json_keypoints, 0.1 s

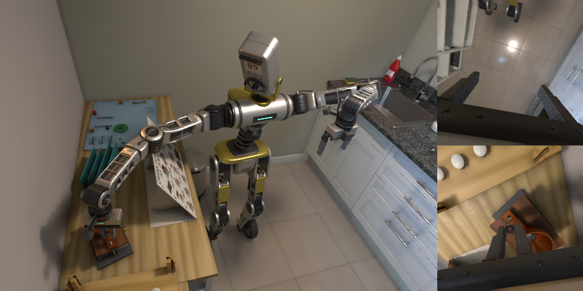R 354 -706 154, 0 0 -100, -31 -95 0, 17. L 364 173 344, 0 0 -100, 0 100 0, 110. Base. Camera 949 -608 1047, -68 32 -66, 36 93 8
{"right": {"points": [353.3, -705.7, 273.7, 359.5, -688.0, 153.7, 348.1, -723.7, 153.7]}, "left": {"points": [363.6, 173.3, 463.9, 363.8, 238.2, 343.9, 363.9, 108.2, 344.0]}, "base": [0.0, 0.0, 0.000]}

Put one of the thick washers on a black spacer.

{"right": {"points": [354.5, -705.6, 272.9, 357.4, -696.1, 152.9, 351.3, -715.2, 152.9]}, "left": {"points": [364.0, 173.4, 463.7, 364.1, 238.4, 343.7, 364.2, 108.4, 343.7]}}
